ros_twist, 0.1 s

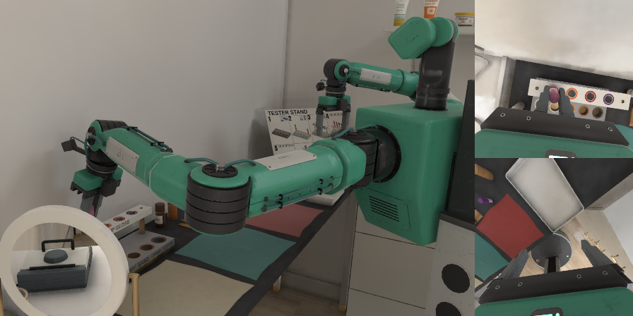R 486 -122 266, 0 0 -100, 0 -100 0, 110. L 425 734 155, 30 17 -94, 48 -88 -1, 18. Base. Camera -581 1009 567, 79 -55 -26, -56 -83 3

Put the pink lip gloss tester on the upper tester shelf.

right_twist: {linear: {x: 0.000, y: 0.000, z: 0.000}, angular: {x: 0.00, y: 0.00, z: 0.00}}
right_gripper: {position: 0.110}
left_twist: {linear: {x: 0.006, y: -0.002, z: -0.020}, angular: {x: 0.00, y: 0.00, z: 0.00}}
left_gripper: {position: 0.000}
cmd_vel: {linear: {x: 0.000, y: 0.000}, angular: {z: 0.00}}
